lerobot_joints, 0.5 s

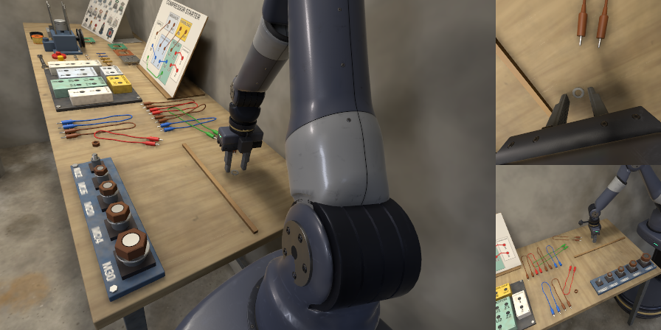R joints 27 47 93 0 39 -9, 454 -198 24, 1 0 -100, -31 -95 0, 38. Torso joints 550. Base. Camera 14 225 483, 55 -59 -59, -65 -75 15
{"j1.pos": 26.9, "j2.pos": 47.1, "j3.pos": 93.1, "j4.pos": 0.3, "j5.pos": 39.3, "j6.pos": -9.1, "grip.pos": 35, "t1.pos": 549.6, "forward.pos": 0.0, "left.pos": 0.0, "turn_left.pos": 0.0}

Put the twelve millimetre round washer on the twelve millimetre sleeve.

{"j1.pos": 26.6, "j2.pos": 47.2, "j3.pos": 93.1, "j4.pos": 0.1, "j5.pos": 39.1, "j6.pos": -8.6, "grip.pos": 35, "t1.pos": 549.6, "forward.pos": 0.0, "left.pos": 0.0, "turn_left.pos": 0.0}
